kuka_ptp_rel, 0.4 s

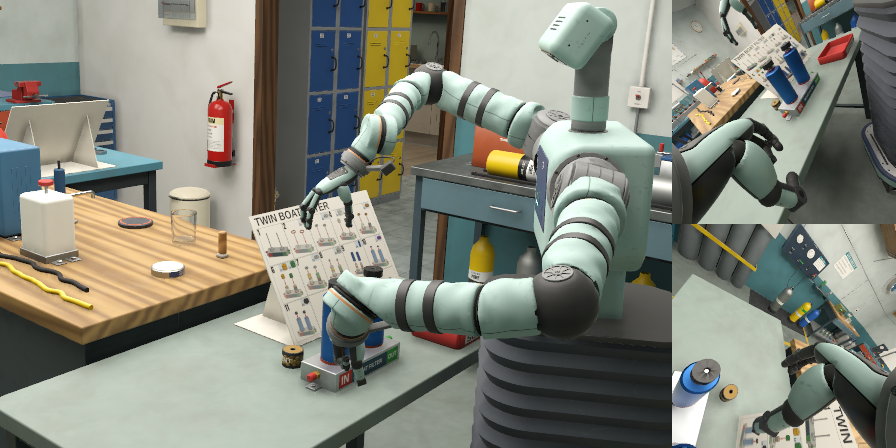R joints 104 50 -94 111 84 -64 89, 483 -32 299, 0 0 -100, 92 40 0, 71, tips 12 -2 104, 18 81 106, 3 81 106. L joints 15 76 -24 102 128 -70 -27, 378 339 148, -16 -10 -98, -50 87 -1, 21, tips 14 -16 90, 14 -63 92, 5 -36 62. Torso joints 328. Base. Camera 243 1534 722, 14 -96 -26, -99 -15 4

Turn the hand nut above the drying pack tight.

R: PTP_REL {A1 -0.76, A2 4.82, A3 1.73, A4 -1.53, A5 5.22, A6 4.14, A7 -14.51}
R: GRIP(70.5)
R: SET_index({index_x -1.0, index_y -0.8, index_z 0.0})
L: PTP_REL {A1 -0.01, A2 -0.02, A3 0.01, A4 -0.10, A5 0.07, A6 -0.05, A7 -0.09}
L: GRIP(21.1)
